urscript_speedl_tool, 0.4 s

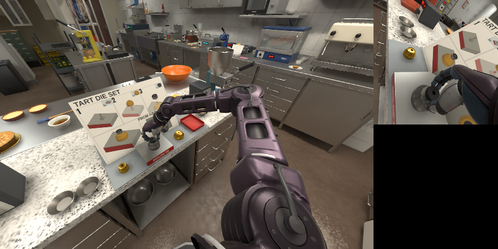R -160 442 408, 1 100 0, -100 1 10, 32, tips 12 17 105, 20 62 105, 5 62 105, -8 36 47, -18 35 43. Base. Head -43 41. Camera 534, 0 65 76, 100 0 0

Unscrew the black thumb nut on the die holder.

speedl(in_tool([0.002, 0.002, 0.001, -0.01, 0.01, 1.61]), a=5)
rq_move(150)
set_thumb([0.000, 0.000, 0.000])
set_index([0.000, 0.000, 0.000])
set_middle([0.000, 0.000, 0.000])
set_ring([0.000, -0.001, 0.010])
set_little([-0.001, -0.003, 0.011])
set_base([0.000, 0.000, 0.000])
set_head([0.00, 0.00])
